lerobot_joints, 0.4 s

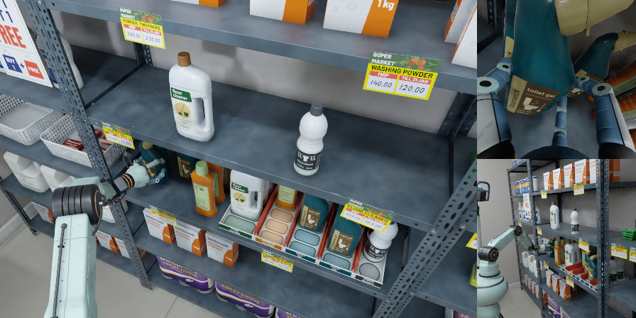R joints -36 61 75 61 -51 52, 721 324 108, 95 -14 -26, -15 -99 -1, 74, tips 0 -77 146, 19 21 147, -17 23 148. Torso joints 313. Base. Camera -40 -375 1071, 66 30 -69, 41 -91 0
{"j1.pos": -35.8, "j2.pos": 60.6, "j3.pos": 74.6, "j4.pos": 61.3, "j5.pos": -51.3, "j6.pos": 52.1, "grip.pos": 52, "thumb_x.pos": 0.0, "thumb_y.pos": -77.2, "thumb_z.pos": 145.9, "index_x.pos": 19.3, "index_y.pos": 21.0, "index_z.pos": 147.5, "middle_x.pos": -17.5, "middle_y.pos": 22.9, "middle_z.pos": 147.7, "t1.pos": 313.3, "forward.pos": 0.0, "left.pos": 0.0, "turn_left.pos": 0.0}

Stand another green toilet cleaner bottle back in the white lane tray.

{"j1.pos": -35.8, "j2.pos": 60.0, "j3.pos": 74.8, "j4.pos": 61.5, "j5.pos": -51.3, "j6.pos": 51.6, "grip.pos": 41, "thumb_x.pos": 0.0, "thumb_y.pos": -47.9, "thumb_z.pos": 150.9, "index_x.pos": 14.1, "index_y.pos": 0.0, "index_z.pos": 141.6, "middle_x.pos": -11.4, "middle_y.pos": -0.8, "middle_z.pos": 141.6, "t1.pos": 313.2, "forward.pos": 0.0, "left.pos": 0.0, "turn_left.pos": 0.0}
